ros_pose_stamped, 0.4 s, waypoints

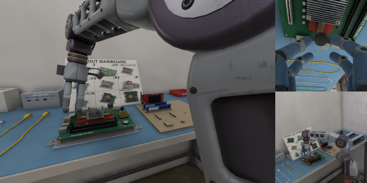R 717 260 82, -4 20 -98, -98 -20 0, 33, tips 18 -24 147, 18 24 147, -18 24 147, -18 -24 147. Base. Head -19 12. Camera 305 160 214, 92 -32 -22, -32 -95 0
pose: {position: {x: 0.7166, y: 0.2597, z: 0.0820}, orientation: {x: -0.771, y: 0.628, z: 0.080, w: 0.066}}
gripper: {position: 0.0327}
thumb: {thumb_x: 0.0180, thumb_y: -0.0244, thumb_z: 0.1467}
index: {index_x: 0.0184, index_y: 0.0243, index_z: 0.1468}
middle: {middle_x: -0.0184, middle_y: 0.0242, middle_z: 0.1466}
ring: {ring_x: -0.0184, ring_y: -0.0239, ring_z: 0.1467}
base: {forward: 0.0000, left: 0.0000, turn_left: 0.000}
head: {pan: -0.329, tilt: 0.217}

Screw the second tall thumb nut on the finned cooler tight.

pose: {position: {x: 0.7166, y: 0.2598, z: 0.0810}, orientation: {x: -0.767, y: 0.634, z: 0.079, w: 0.067}}
gripper: {position: 0.0184}
thumb: {thumb_x: 0.0180, thumb_y: -0.0167, thumb_z: 0.1467}
index: {index_x: 0.0184, index_y: 0.0161, index_z: 0.1468}
middle: {middle_x: -0.0184, middle_y: 0.0182, middle_z: 0.1466}
ring: {ring_x: -0.0184, ring_y: -0.0168, ring_z: 0.1467}
base: {forward: 0.0000, left: 0.0001, turn_left: 0.000}
head: {pan: -0.329, tilt: 0.218}
